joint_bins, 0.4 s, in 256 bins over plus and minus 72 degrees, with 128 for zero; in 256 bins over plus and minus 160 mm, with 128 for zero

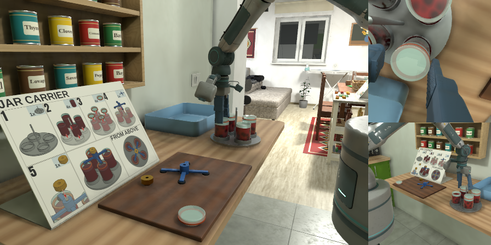R joints 35 50 88 0 42 -27, 536 -359 97, -1 0 -100, 14 99 0, 67. Torso joints 344. Base. Camera 346 700 361, 29 -92 -25, -95 -30 0

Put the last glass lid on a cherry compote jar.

127 124 129 128 130 129 189 128 128 128 128
